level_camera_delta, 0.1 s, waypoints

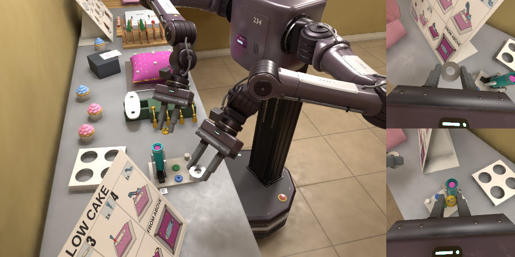R -86 576 653, -25 72 -65, -93 0 36, 25. L 9 571 482, -54 68 -49, -67 0 74, 41. Base. Camera 740, -1 66 75, 100 1 0

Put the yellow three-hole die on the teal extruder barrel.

R496501499500501500496 L501499499500500500491 B500500500
